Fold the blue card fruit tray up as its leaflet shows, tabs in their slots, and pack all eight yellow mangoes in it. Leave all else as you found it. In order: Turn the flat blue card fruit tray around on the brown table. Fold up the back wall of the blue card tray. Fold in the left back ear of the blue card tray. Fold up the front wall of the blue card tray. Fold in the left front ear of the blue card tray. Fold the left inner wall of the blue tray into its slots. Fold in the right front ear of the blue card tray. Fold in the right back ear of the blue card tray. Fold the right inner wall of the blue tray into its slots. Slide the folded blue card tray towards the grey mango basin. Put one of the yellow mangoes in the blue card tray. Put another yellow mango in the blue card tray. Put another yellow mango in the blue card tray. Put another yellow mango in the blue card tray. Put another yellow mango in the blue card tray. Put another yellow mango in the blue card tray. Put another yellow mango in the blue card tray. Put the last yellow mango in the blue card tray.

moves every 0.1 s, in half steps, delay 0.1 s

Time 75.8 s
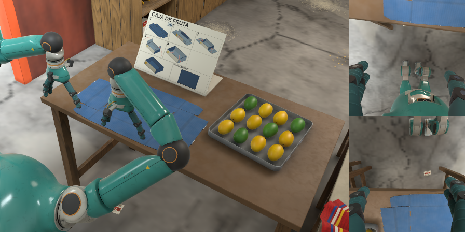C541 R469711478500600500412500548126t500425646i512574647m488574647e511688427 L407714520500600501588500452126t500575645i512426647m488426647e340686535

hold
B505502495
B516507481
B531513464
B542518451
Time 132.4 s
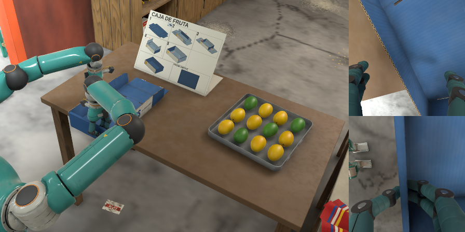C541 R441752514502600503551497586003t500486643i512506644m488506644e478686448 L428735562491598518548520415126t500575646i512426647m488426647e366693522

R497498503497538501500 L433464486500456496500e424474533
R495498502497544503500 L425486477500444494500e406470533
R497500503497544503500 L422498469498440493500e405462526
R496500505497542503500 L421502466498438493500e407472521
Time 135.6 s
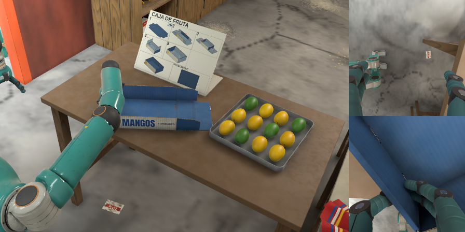C541 R446752543491599506586511449010t500481644i512504643m488512646e457692465 L349727531500600500553500585126t500575646i512426646m488426647e277683518

Rt500507498i500501501m500488496
Ri500502501
Rt500506498i500501500m500491497 Lt500496499i500505500m500504500
R500510500t500502499m500497499 Lt500488499i500512500m500512500
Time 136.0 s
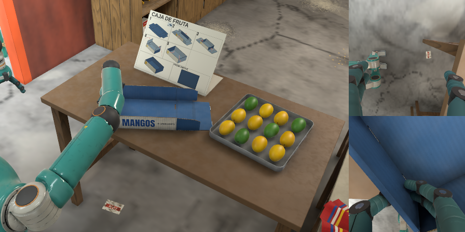C541 R446753543491599505585511449011t500480644i512504644m488512645e457693465 L349727531500600500553500585126t500575646i512426646m488426647e277683518

R500504500t500499500m500501500 Li500512500m500512500
R499498502t500499500i500501500m500502500 Lt500490500i500511500m500511500
R498482499503500499500t500498500i500503500m500503500 Lt500492500i500511500m500511500
R499436497512500492500t500497500i500505500m500504500e515446476 Lt500494500i500511500m500511500
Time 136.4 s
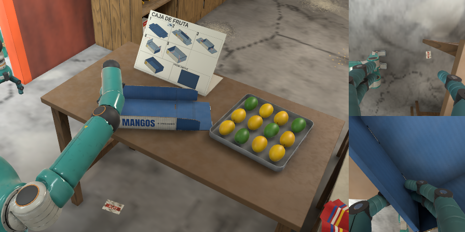C541 R446752543491599505585511448014t500478645i512505643m488514646e457693465 L349727532500600500553500585105t500562646i512440647m488440647e277684518

R498394493521496484500t500493500i500516502m500510500 Lt500494500i500511500m500511500
R490402471520476482500t500492501i500516503m500510501 Lt500494500i500511500m500511500
R483438447510450478500t500495501i500514503m500507501 L508502495t500493500i500512500m500511500
R479472426500426477500t500501501 L550504474500494500500t500492500i500512500m500511500
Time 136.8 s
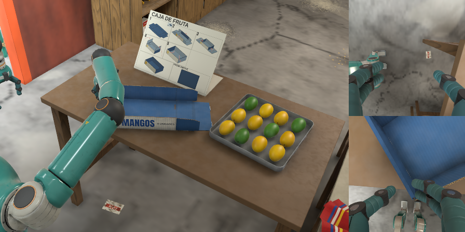C541 R445734539501598517592506461033t500471645i512518645m488523646e462679458 L349727532500600500552500585084t500554646i512454647m488453647e277683518

R473492411495412474500t500504500i500504501e538468448 L593506451500488500500t500491500i500512500m500512500e579480540
R472500404491404473500e536470449 L614506440500484500500t500491500i500512500m500512500e602474540
R470500403491404473500e530476454 L615506438500484500500t500491500i500512500m500512500e613474536
R470502403491404473500i500501500e529482455 L615508438500484500500t500491500i500512500m500512500e622478528
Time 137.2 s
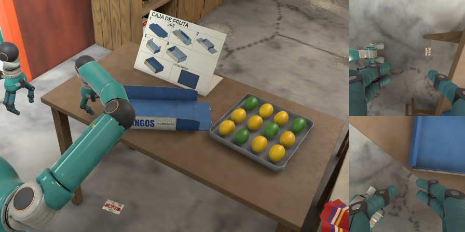C541 R439731520509598517596487526033t500473646i512524647m488524646e471671447 L369728521500600500544500590060t500544646i512468647m488467647e291680525

R472502404493404474500t500501500e529486455 L615508438500484500500t500489500i500506500m500506500e623480518
R472502402494404481500e537492447 L615508438500484500500t500488500i500505500m500506500e626482506
R474500403495404490500e542500439 L614506440501484498500t500488500e623486497
R474502403497402497500e547510432 L615506438501486498500t500497499i500504499m500504499e623488484
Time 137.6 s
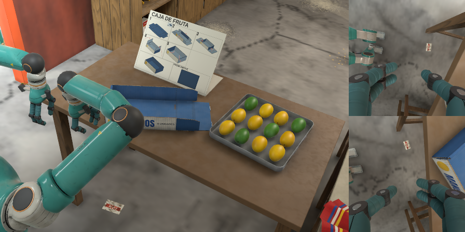C541 R433731499512597522550475583033t500474645i512524647m488524646e478668436 L394730508499600500533500594038t500532646i512476647m488476647e319675529

R472502402498400499500e548518428 L606506444499486497500t500487496i500511497m500511497e613490476
R474502403497400501500e544520429 L565506464t500497499i500502499m500502499
R474502405497400501500 L519502488t500488497i500506498m500507498
R470500408497402501500 Lt500501502i500494502m500495502
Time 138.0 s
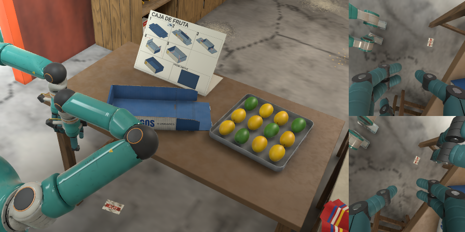C541 R427731477495597524479475595033t500475645i512524647m488524646e488671420 L412731498500600500526500597023t500523644i512483645m488482645e342673526

R474502414497408501500 L497500501500500500500
R485502448497442501500 Lm500494501
R494500483 Lm500497500
L499500502i500499500
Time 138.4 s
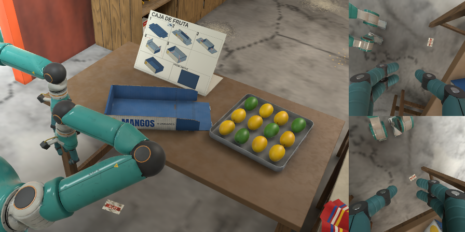C541 R422731463484597518433476570033t500475645i512524647m488524646e493675410 L412731498500600500526500597028t500523645i512478647m488478647e342673526

hold
hold
hold
R501500498
R499498497
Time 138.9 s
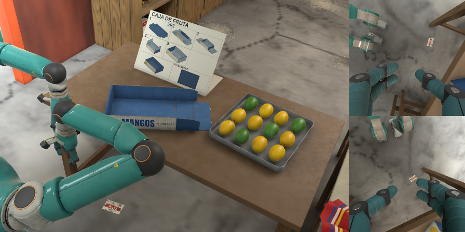C541 R422731463484597517434476571033t500475645i512524647m488524646e493675410 L412730498500600500526500597028t500523645i512477647m488477646e342673526

hold
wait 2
B501499500
B503496502
B506492504
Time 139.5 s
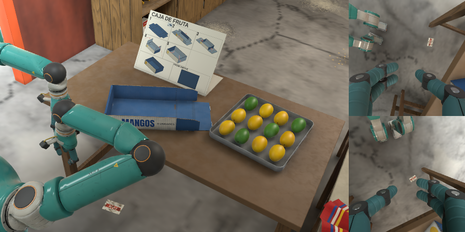C541 R422731462484597517434476571033t500475645i512524647m488524646e493675410 L412730498500600500526500597028t500523645i512477647m488477646e342673526

B509488506
B513485507
B516481509
B518477511
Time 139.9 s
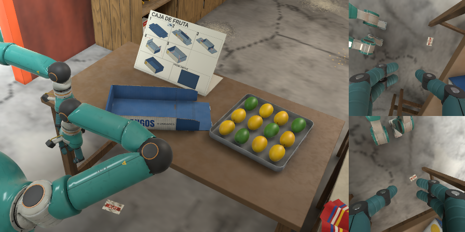C541 R427731464483597517432476570033t500475645i512524647m488524646e499675413 L416730500500600500524500597028t500523645i512477647m488477646e346673526

B521474513
B523471514
B525469516
B527467517
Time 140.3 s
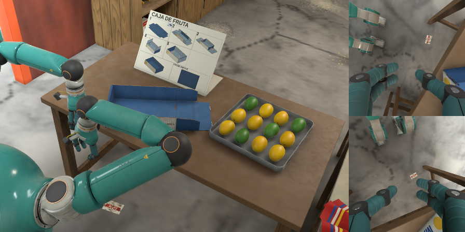C541 R439731469483597517430476567033t500475645i512524647m488524646e513675420 L427730504500600500521500598028t500523645i512477647m488477646e356673527

B528465517
B529464517
B530463518
B531463519
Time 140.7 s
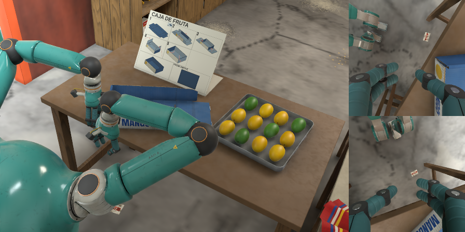C541 R455731475482597516426476563033t500475645i512524647m488524646e531675431 L441731510500600500515500599028t500523645i512477647m488477646e368673530

B530463518
B530463518
B529464518
B528465517
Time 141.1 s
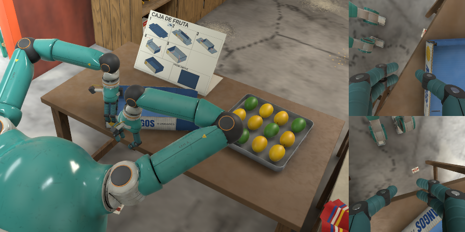C541 R472731484481597515423476559033t500475645i512524647m488524646e550675444 L456730518500600500510500600028t500523645i512477647m488477646e382673533

B527467516
B525470515
B523472514
B521474513
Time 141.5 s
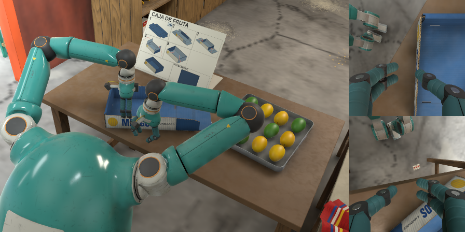C541 R486731492480597514420476555033t500475645i512524647m488524646e567675456 L469731525500600500505500600028t500523645i512477647m488477646e394673537

B518477511
B515481509
B512485508
B509489506
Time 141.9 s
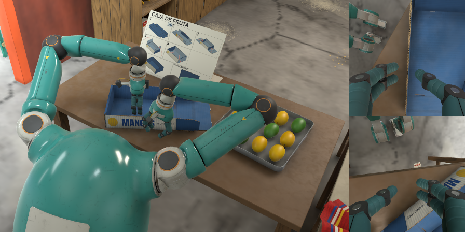C541 R496731498480597513418476552033t500475645i512524647m488524646e578675465 L478731531500600500501500600028t500523645i512477647m488477646e403673540

B506492504
hold
hold
hold
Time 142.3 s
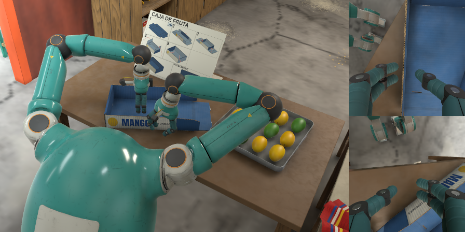C541 R499731501480597513418476551033t500475645i512524647m488524646e582675468 L480731533500600500500500600028t500523645i512477647m488477646e406673541

hold
hold
hold
hold
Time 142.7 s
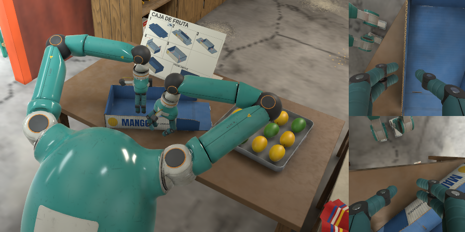C541 R499731500480597513418476551033t500475645i512524647m488524646e581675468 L480731532500600500500500600028t500523645i512477647m488477646e405673541

L500520496t500498500i500502500m500501500
L498542493t500495500i500506500m500505500
L500556496
L501562498t500495500i500506500m500505500
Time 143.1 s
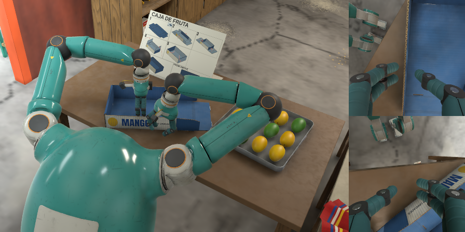C541 R499731500480597513418476551033t500475645i512524647m488524646e581675468 L480735532500600500500500600025t500521645i512479647m488478646e406675542

L499566497t500495500i500506500m500505500
L499562497t500495500i500506500m500505500
L500536500t500495500i500506500m500505500
L500512500t500495500i500506500m500505500
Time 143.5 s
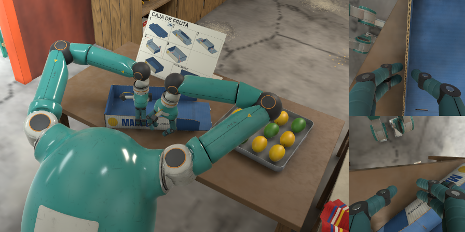C541 R499731500480597513418476551033t500475645i512524647m488524646e581675468 L480749531500600500500500600013t500515645i512486647m488485647e407681544

Lt500495500i500506500m500505500
Lt500495500i500506500m500505500
Lt500495500i500505499m500505500
Lt500500499i500501499m500505500
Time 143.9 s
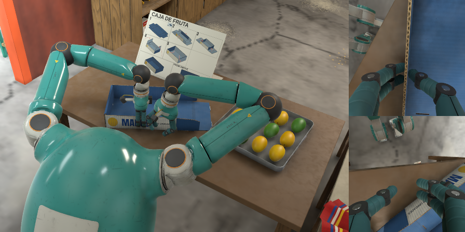C541 R499731500480597513418476551033t500475645i512524647m488524646e581675468 L480750531500600500500500600002t500510646i512492647m488490647e407682544

Lt500494497i500507497m500504498
L493500502500502500500t500481490i500516492m500513493
L465500508500516500500t500470482i500525487m500521488
L433500514500530500500t500468478i500527484m500523486
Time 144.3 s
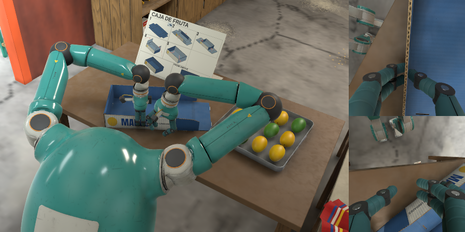C541 R499731500480597513418476551033t500475645i512524647m488524646e581675468 L479750532500600500502500600000t500508645i512494647m488493646e406682544

L417500516500534500500t500469479m500523487e415498494
R494502500 L415500515500536500500
R470512501 L418498514500536500500
R444524502 L417500516500536500500
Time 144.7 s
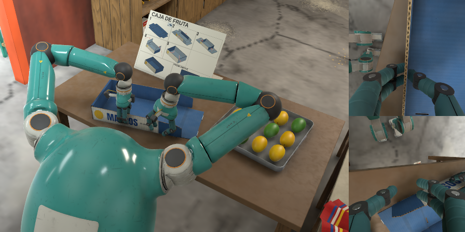C541 R498732500480597513418476551033t500475645i512524647m488524646e581675469 L461750535500600500528500596000t500507645i512494647m488493646e389682543

R437530504500498500500 L415500517500536500500
R450534503 L422502514500534500500
R472542500 L454506509500522500500
R491550501 L486512503
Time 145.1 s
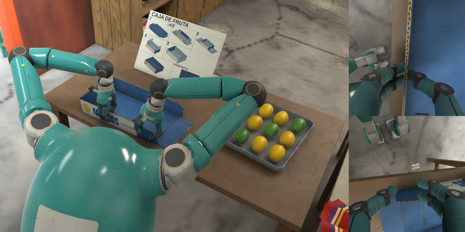C541 R486739501480597512417476551033t500475645i512524647m488524646e572675482 L444751538501600500551500586000t500507645i512494647m488493646e370685538

R499554502e496520516 L500512500
R499550502 L500512500
R500530500
R500510500
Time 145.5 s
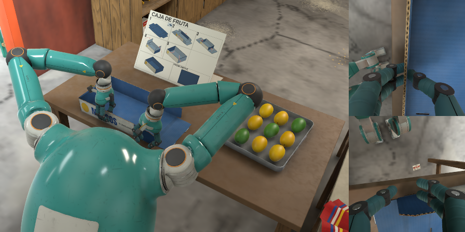C541 R485750501480597512417476550033t500475645i512524647m488524646e571679486 L443751538501600500553499585000t500507644i512494646m488494646e368686537

hold
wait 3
R500500504
hold
hold
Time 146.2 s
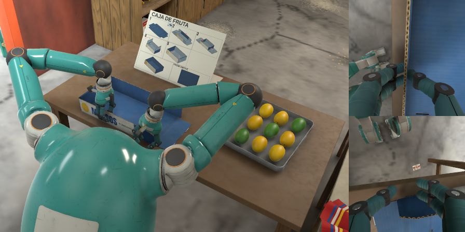C541 R485750501479597513417476550033t500475645i512524647m488524646e571680487 L443751538501600500552500585000t500507644i512494646m488494646e369686537

hold
R530498522
R557498547
R555498565
